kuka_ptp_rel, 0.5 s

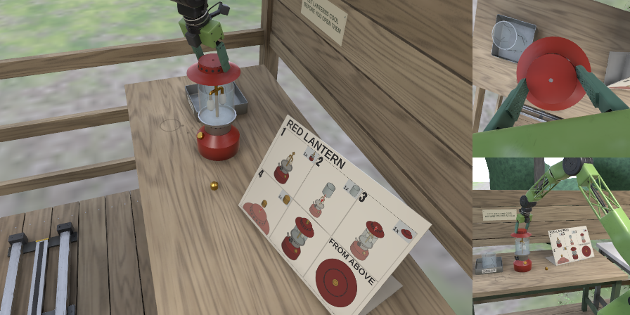R joints -6 37 90 0 33 0, 985 94 315, 34 4 -94, 10 -99 0, 89. Torso joints 632. Camera 368 -642 800, 52 54 -66, 72 -69 0

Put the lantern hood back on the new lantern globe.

PTP_REL {A1 0.51, A2 1.71, A3 1.92, A4 0.30, A5 -3.54, A6 -0.07}
GRIP(79.6)
